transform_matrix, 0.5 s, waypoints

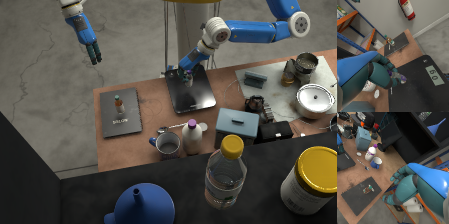R 493 -266 313, 0 0 -100, 84 54 0, 49, tips 15 15 124, 21 79 126, 4 79 125. L 395 37 105, 0 0 -100, -61 79 0, 18, tips 16 -30 124, 22 -62 125, 4 -63 125. Base. Camera 1205 123 1154, -52 -11 -85, -14 99 -5
right matrix: -0.541 0.841 -0.001 0.493 0.841 0.541 -0.003 -0.266 -0.002 -0.002 -1.000 0.313; gripper: 0.049; thumb: 0.015 0.015 0.124; index: 0.021 0.079 0.126; middle: 0.004 0.079 0.125
left matrix: -0.792 -0.610 -0.003 0.395 -0.610 0.792 -0.002 0.037 0.004 0.001 -1.000 0.105; gripper: 0.018; thumb: 0.016 -0.030 0.124; index: 0.022 -0.062 0.125; middle: 0.004 -0.063 0.125
base: 0.000 0.000 0.000

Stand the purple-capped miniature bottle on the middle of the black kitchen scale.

right matrix: -0.541 0.841 -0.001 0.493 0.841 0.541 -0.003 -0.266 -0.002 -0.003 -1.000 0.313
left matrix: -0.792 -0.611 -0.003 0.396 -0.611 0.792 -0.002 0.037 0.003 0.001 -1.000 0.089; gripper: 0.003; thumb: 0.017 -0.046 0.120; index: 0.021 -0.051 0.121; middle: 0.004 -0.058 0.123
